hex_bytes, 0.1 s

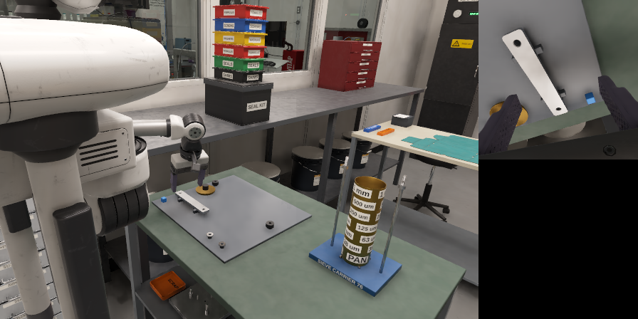R -156 483 970, -13 97 21, -85 0 -53, 84. Base. Camera 1440, 1 37 93, 100 -4 0

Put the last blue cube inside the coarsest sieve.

7098518927CE7FC74A3C3800800800
